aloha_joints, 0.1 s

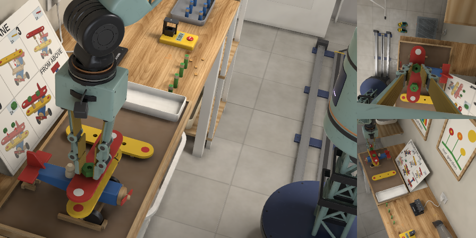R joints -48 55 71 0 53 -39, 670 721 188, 0 0 -100, 100 -4 0, 29. Torso joints 210. Camera 352 1591 1076, 13 -77 -63, -96 -25 12
[-0.844, 0.965, 1.245, 0.005, 0.932, -0.686, 0.16, 0.210]

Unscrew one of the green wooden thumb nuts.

[-0.844, 0.966, 1.243, 0.005, 0.935, -1.061, 0.13, 0.210]
